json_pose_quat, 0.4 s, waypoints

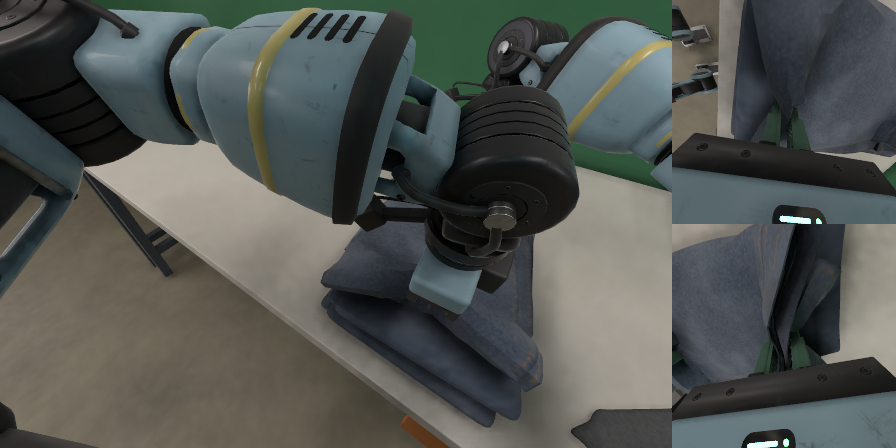R 646 -148 924, -19 8 -98, 91 -37 -20, 17. L 422 -75 925, 18 -7 -98, 91 -37 20, 10. Base. Head 10 45. Camera 221 14 1224, 70 12 -71, 17 -98 0
{"right": {"position": [0.646, -0.148, 0.924], "rotation": [0.085, -0.825, -0.556, 0.055], "gripper": 0.017}, "left": {"position": [0.422, -0.075, 0.925], "rotation": [0.079, 0.825, 0.557, 0.058], "gripper": 0.010}, "base": [0.000, 0.000, 0.000], "head": [0.174, 0.787]}

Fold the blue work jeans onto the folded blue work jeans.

{"right": {"position": [0.648, -0.148, 0.905], "rotation": [0.094, -0.822, -0.559, 0.061], "gripper": 0.010}, "left": {"position": [0.420, -0.074, 0.907], "rotation": [0.086, 0.822, 0.559, 0.063], "gripper": 0.005}, "head": [0.173, 0.788]}
